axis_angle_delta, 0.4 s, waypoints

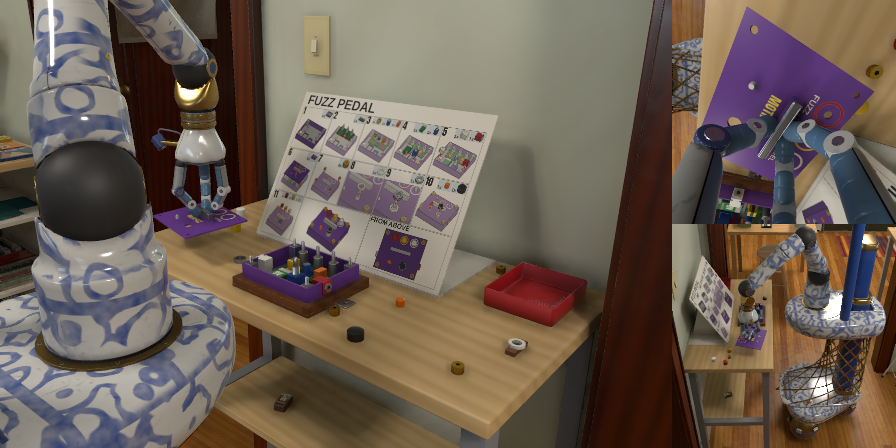R 422 263 79, 0 1 -100, 97 -25 0, 5, tips 0 -16 147, 5 5 146, -8 5 144. Base. Camera -272 -591 432, 74 58 -34, 62 -78 0

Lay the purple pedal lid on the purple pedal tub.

position: -0.2 -10.7 2.7; rotation: 0.01 0.29 0.96 5.4; gripper: 0.0; thumb: 0.0 1.2 -0.6; index: -1.1 -0.8 -0.8; middle: 0.9 -0.6 -0.5
base: 0.0 0.0 0.0
